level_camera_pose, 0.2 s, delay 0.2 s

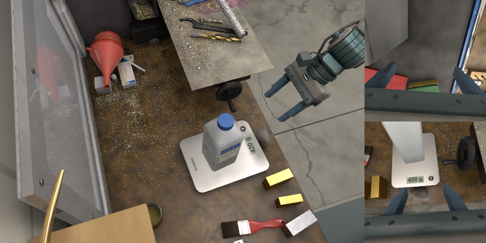R 228 664 405, -59 79 -20, -32 0 95, 68. L 111 547 -328, 0 100 0, -29 0 96, 110. Camera 807, -2 88 48, 100 3 0
R557666351441579480468500595068 L528637168500600500471500596110

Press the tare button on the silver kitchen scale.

R558664351442579480467500594110
